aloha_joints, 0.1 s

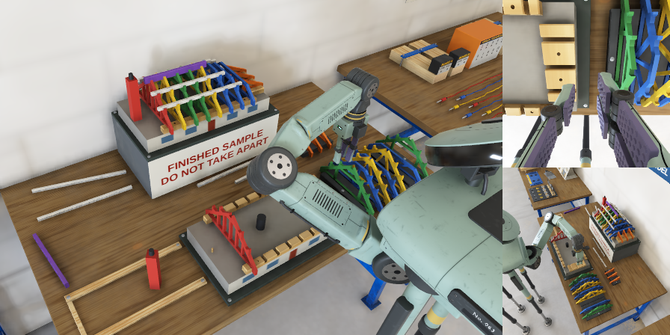R joints -44 114 65 118 56 99 -81, 558 -143 206, 0 0 -100, -1 -100 0, 24. Torso joints 616. Base. Camera -60 701 1062, 57 -46 -68, -58 -81 7
[-0.771, 1.995, 1.127, 2.052, 0.981, 1.729, -1.420, 0.20, 0.616, 0.000, 0.000, 0.000]

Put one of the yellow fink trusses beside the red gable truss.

[-0.599, 1.985, 1.170, 1.995, 1.029, 1.728, -1.522, 0.20, 0.615, 0.000, 0.000, 0.000]
